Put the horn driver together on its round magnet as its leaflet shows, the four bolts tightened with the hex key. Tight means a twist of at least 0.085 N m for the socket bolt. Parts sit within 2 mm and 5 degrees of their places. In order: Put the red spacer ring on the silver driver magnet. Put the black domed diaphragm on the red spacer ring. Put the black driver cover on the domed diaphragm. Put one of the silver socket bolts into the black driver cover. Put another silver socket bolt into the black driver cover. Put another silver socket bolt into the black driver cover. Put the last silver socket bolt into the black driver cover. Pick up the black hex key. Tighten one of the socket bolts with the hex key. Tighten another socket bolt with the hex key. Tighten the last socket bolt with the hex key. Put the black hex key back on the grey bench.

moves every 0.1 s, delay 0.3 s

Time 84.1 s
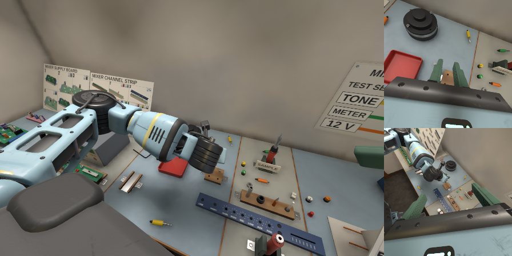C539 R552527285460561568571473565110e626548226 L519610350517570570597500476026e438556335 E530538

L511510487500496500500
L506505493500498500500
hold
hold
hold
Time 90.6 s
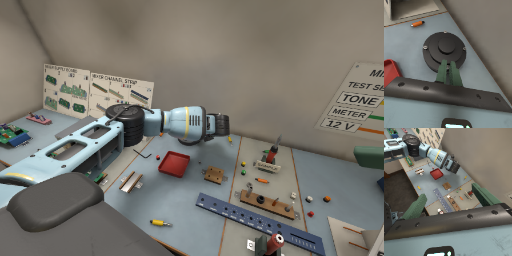C539 R552527285460561568571473565110e626548226 L507622390464570562587500550009e455565333 E530538

L500499500
L501493500
L501487498500500500510
L503485493e499489502
L505486488
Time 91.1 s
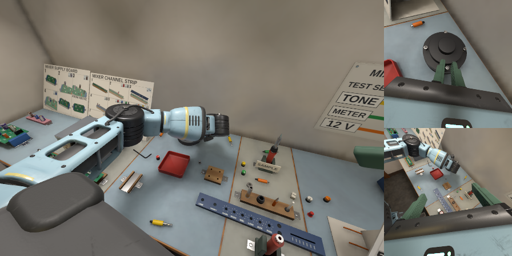C539 R552527285460561568571473565110e626548225 L507622390464570562587500550016e455565333 E530538

L505489488
L504493491
L502497495
L501499498
hold
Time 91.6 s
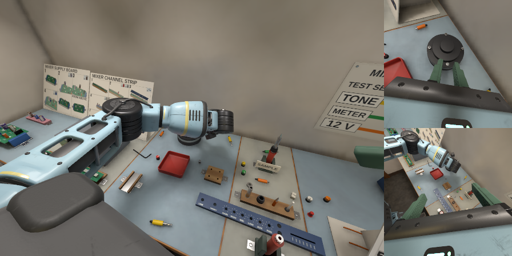C539 R552527285460561568571473565110e626548226 L509615386464569562587500550026e454561334 E530538

hold
L493497499499498498500
L484495498497495496500
L474492496495492493500
L468490494493491491500
L464487494492490491500
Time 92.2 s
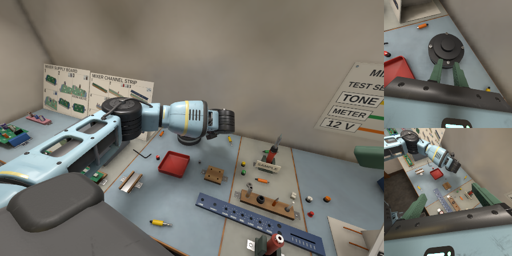C539 R552527285460561568571473565110e626548226 L509614384464570562587500550026e453560334 E530538

L462487493491488490500
L462489493491488489500
L461492493492488490500
L460496493492488490500
L461501493491489490500e460497489
